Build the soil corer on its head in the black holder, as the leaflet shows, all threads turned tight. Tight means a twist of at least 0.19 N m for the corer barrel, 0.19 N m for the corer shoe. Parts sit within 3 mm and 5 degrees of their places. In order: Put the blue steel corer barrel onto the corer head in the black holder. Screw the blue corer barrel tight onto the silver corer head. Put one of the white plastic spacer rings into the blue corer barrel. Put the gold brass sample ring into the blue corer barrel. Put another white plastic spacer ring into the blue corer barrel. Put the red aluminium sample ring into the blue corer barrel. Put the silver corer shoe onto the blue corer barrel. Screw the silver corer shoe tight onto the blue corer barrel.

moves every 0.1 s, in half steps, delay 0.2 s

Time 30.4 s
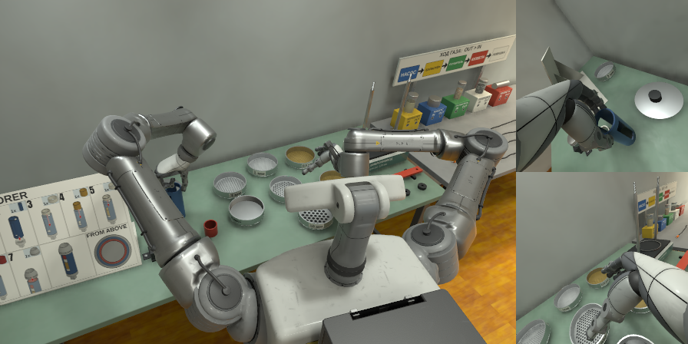C539 R546692501434564540552500586104t509490633i525612635m507613635r489613631e651648452 L431705479500600500599500517046t513483635i525419636m507421636r489457571e423616413

L500474498500496500500t502474495i499506498m500507497
L499458494500484500500t502475495i499510498m500510497r500500497
L500448488500466500500t502475495i499513497m500513496r500500497
L499452480500440500500t502476495i499514497r500500497
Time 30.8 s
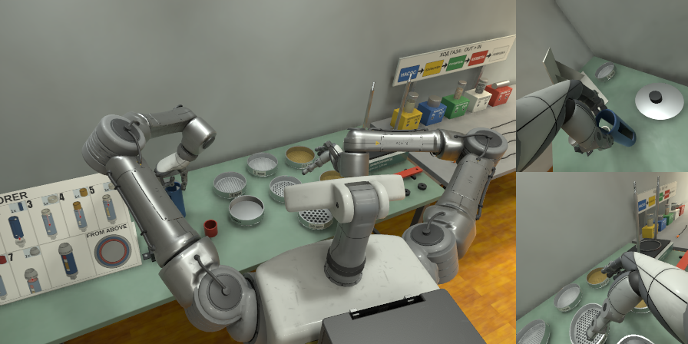C539 R546693501434564540552500586104t509490633i525612635m507613635r489613631e651648452 L431702479500600500598500519044t513481634i526419636m507421636r489457569e424615412

L500466474500418498500t502476495r500500497
L499474471500408498500t502476495r500499497
L497476471500408500500t502476495r500499497e503522517
L499476469500406500500t502475495r500499497e496520510
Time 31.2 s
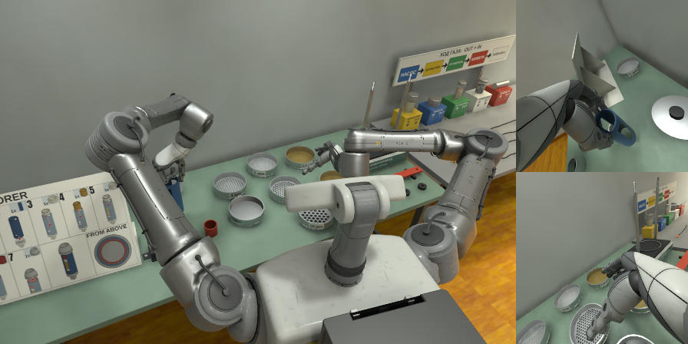C539 R547693501434564540552500586104t509490633i525612635m507613635r489613631e651648452 L431694475501600501579499562044t513481634i526420635m507421636r489457565e425616414

L499476467500406500500t502475495e486522502
L499476469500406498500t502475495r500499498e475522492
L497476469500406498500t503475495e469516481
L497480467500406500500t503475495r500498499
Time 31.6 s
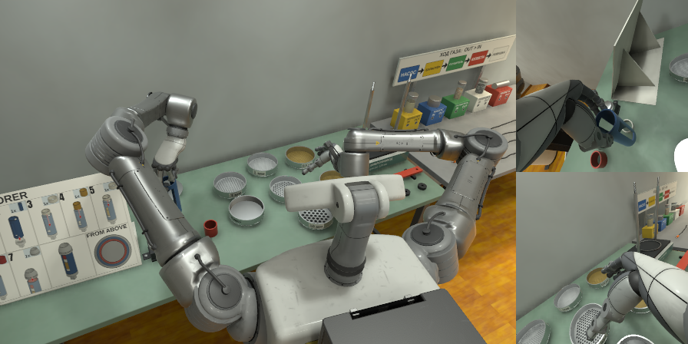C539 R546692501434564540552500586104t509490633i525612635m507613635r489613631e651648452 L430689469500600501522499598044t513481634i527420635m507421636r489455562e421619413

L497482467500406500500t503475495
L497484465500406500500t503475495
L499486465502406498500t503475495
L499488465502406498500t503475495i498513498e450492423
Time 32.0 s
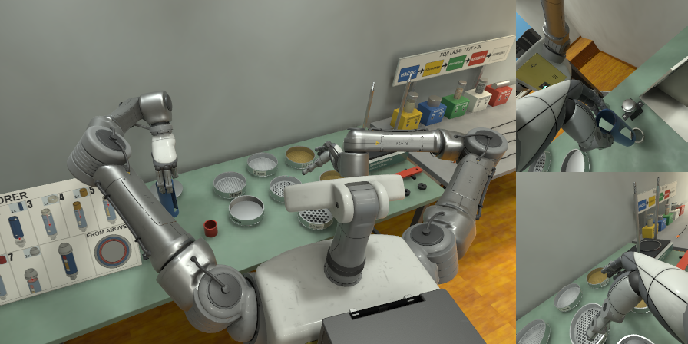C539 R546693501434564540552500586104t509490633i525612635m507613635r489613631e651648452 L430686463498600501455498589044t513481634i527420635m507421636r489453560e412620403

L499490465500406498500t503475495e451492415
L500494464500406500500t503475495e446506404
L500496462502406500500t503475495i498513497
L500498462502406500500t503475495
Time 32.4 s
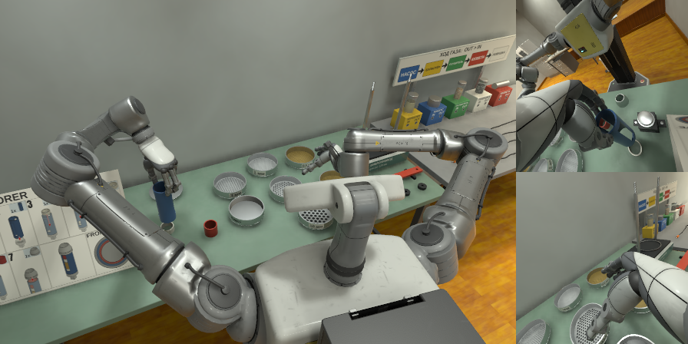C539 R546692501434564540552500586104t509490633i525612635m507613635r489613631e651648452 L430684456497600500409497541044t513481634i526420636m507421636r489453560e401619384

L500498464502408498500t503475495
L501498466500414498500t503475494e471516400
L501498470500424500500t503475494
L502496478502444500500
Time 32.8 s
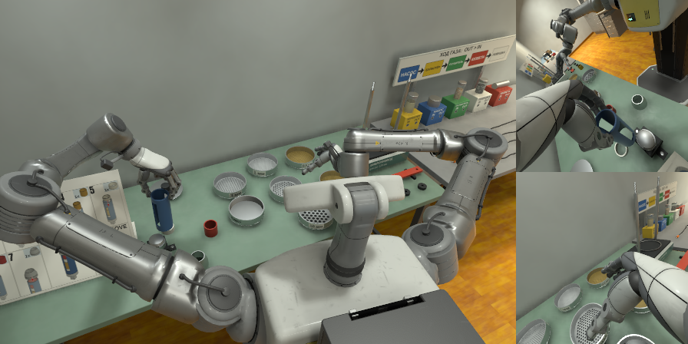C539 R546692501434564540552500586104t509490633i525612635m507613635r489613631e651648452 L429685449496600498403496476044t513481634i526420636m507422636r489453560e393620361

L502496486502466500500t503476495
L503496492500484498500
hold
hold
